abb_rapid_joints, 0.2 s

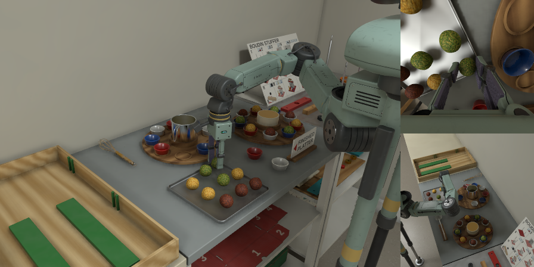R joints 42 106 -85 129 -74 83 25, 559 152 857, 0 0 -100, 88 -47 0, 35. Torso joints 613. Base. Camera -85 892 1445, 62 -64 -45, -71 -71 2
MoveAbsJ [42.1,106.1,-85.3,129.0,-74.2,83.4,24.5], vmax, fine, tool0;
g_MoveTo 35.1;
Set_torso [612.7];
Set_base [0.0,0.0,0.0];

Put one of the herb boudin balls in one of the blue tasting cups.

MoveAbsJ [43.3,107.7,-81.5,126.3,-70.5,86.1,21.5], vmax, fine, tool0;
g_MoveTo 33.7;
Set_base [-0.1,0.2,0.0];
